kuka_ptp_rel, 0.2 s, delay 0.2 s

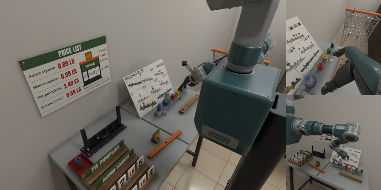R joints 40 97 -78 133 16 -74 164, 379 -433 225, 53 3 -85, 3 -100 -1, 96, tips 15 -12 123, 24 102 126, 7 107 126, -10 40 66, -22 39 59. Torso joints 886. Base. Camera -9 523 833, 49 -66 -57, -80 -60 0

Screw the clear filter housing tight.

PTP_REL {A1 -0.21, A2 0.48, A3 -0.35, A4 0.14, A5 -0.98, A6 0.65, A7 0.42}
